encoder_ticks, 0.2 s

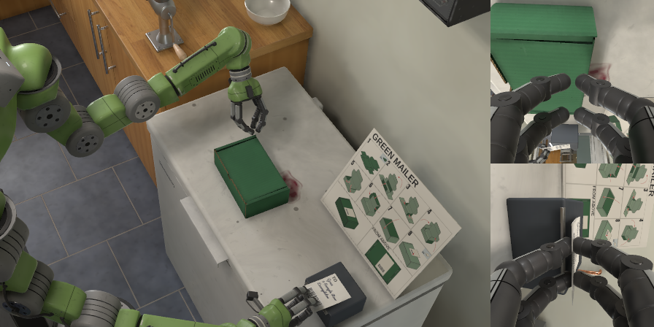R joints 7 9 37 45 83 -57 -59, 748 -99 91, 75 61 -26, 19 17 97, 0, tips 18 -4 146, 18 7 146, -18 6 146, -18 -5 145. L joints 36 25 61 21 84 -138 -126, 583 412 141, 24 -44 -86, 88 48 0, 3, tips 19 10 146, 18 -9 147, -18 -10 147, -18 10 147. Torso joints 701. Base. Camera 595 -882 1623, -1 62 -79, 100 5 2
2125,2154,2473,2565,2998,1400,1378,0,18,-4,146,18,7,146,-18,6,146,-18,-5,145,2462,2337,2737,2281,3003,480,617,3,19,10,146,18,-9,147,-18,-10,147,-18,10,147,701,0,0,2048

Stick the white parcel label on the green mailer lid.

2134,2121,2521,2595,2976,1370,1435,0,18,7,140,18,-11,138,-18,-8,138,-18,8,138,2462,2338,2734,2281,3002,481,616,4,19,10,147,18,-10,147,-18,-10,147,-18,11,147,701,0,0,2048
